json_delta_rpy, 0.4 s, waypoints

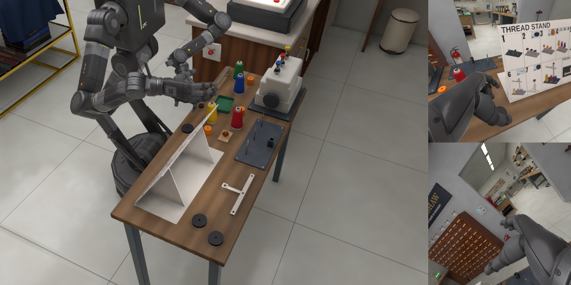R 502 -353 487, 46 88 -7, 89 -46 6, 96, tips 15 -12 123, 21 106 124, 4 106 125, -13 107 122, -28 104 102. L 316 -147 140, -1 -57 -82, -100 5 -2, 49, tips 15 -3 125, 15 -90 125, 6 -44 74, -10 -40 66, -22 -39 60. Base. Camera 954 -1288 1240, -28 64 -71, 91 42 3

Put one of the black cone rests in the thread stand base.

{"right": {"position": {"x": -0.2, "y": -0.2, "z": -0.1}}, "left": {"position": {"x": 6.9, "y": 7.4, "z": -127.5}, "rotation": {"roll": -1.6, "pitch": 1.3, "yaw": 0.3}, "thumb": {"thumb_x": -0.1, "thumb_y": -0.2, "thumb_z": -0.6}, "middle": {"middle_x": 0.0, "middle_y": 0.0, "middle_z": 0.3}, "ring": {"ring_x": 0.4, "ring_y": -0.1, "ring_z": -0.4}, "little": {"little_x": 0.5, "little_y": -0.8, "little_z": -0.5}}, "base": {"forward": 0.0, "left": -0.1, "turn_left": 0.0}}
